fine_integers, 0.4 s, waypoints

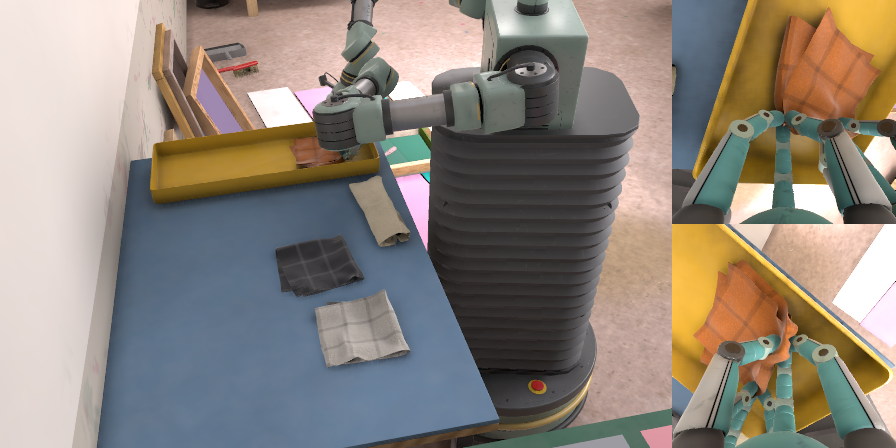R 465 -142 30, 30 9 -95, -88 -35 -31, 3, tips 0 -12 146, 6 3 147, -8 5 147. L 428 -58 32, 35 -14 -93, 89 -27 37, 3, tips 0 10 148, 8 -4 148, -7 -6 148. Base. Camera 268 1397 961, 11 -78 -62, -99 -9 -5
46481,-14195,2998,-23843,16209,-2935,289,0,-1215,14562,617,280,14743,-797,502,14687,42759,-5773,3154,22593,16555,2908,252,0,1004,14777,755,-414,14761,-725,-554,14796,0,0,0

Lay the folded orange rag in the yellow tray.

46462,-14219,2949,-23744,16368,-2968,0,0,-864,14261,16,30,13991,-99,52,14037,42733,-5816,3144,22671,16387,2861,0,0,503,14278,6,-15,14062,-125,-56,14097,-14,38,1
